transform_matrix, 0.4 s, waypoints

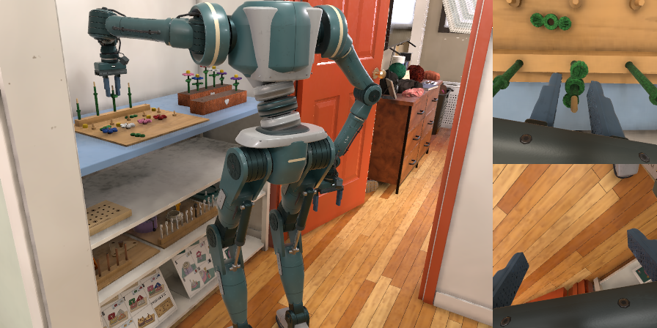R 106 -340 502, 0 0 -100, -1 100 0, 110. L 527 428 966, 1 1 -100, -29 96 0, 30. Base. Camera -1139 672 1283, 84 -42 -36, -44 -90 1
right matrix: -1.000 -0.009 0.005 0.106 -0.009 1.000 -0.003 -0.340 -0.005 -0.003 -1.000 0.502; gripper: 0.110
left matrix: -0.958 -0.288 0.008 0.527 -0.288 0.958 0.005 0.428 -0.009 0.003 -1.000 0.966; gripper: 0.030
base: 0.000 0.000 0.000

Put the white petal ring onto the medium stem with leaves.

left matrix: -0.951 -0.308 0.007 0.525 -0.308 0.951 0.005 0.428 -0.009 0.003 -1.000 0.981
